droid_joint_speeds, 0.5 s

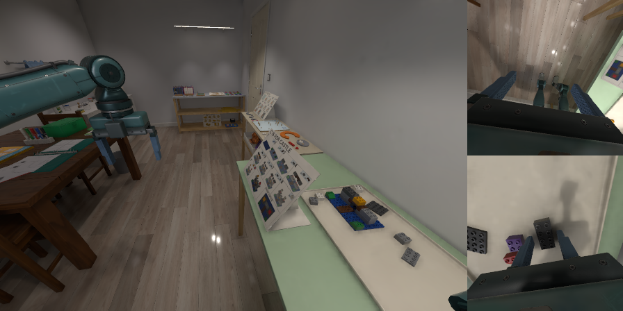R joints 77 136 -119 90 -79 52 -55, -24 -659 41, 0 -1 -100, 6 -100 1, 46. L joints 108 31 -90 74 103 -103 44, 533 184 345, 0 0 -100, 0 -100 0, 110. Torso joints 397. Base. Camera 118 -17 569, 85 -16 -51, -19 -98 0

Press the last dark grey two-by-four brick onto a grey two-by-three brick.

[0.06, -0.05, -0.11, -0.05, -0.01, -0.07, 0.00, 0.58, 0.00, 0.00, 0.00, 0.00, 0.00, 0.00, 0.00, 0.00, 0.000, 0.000, 0.000, 0.000]
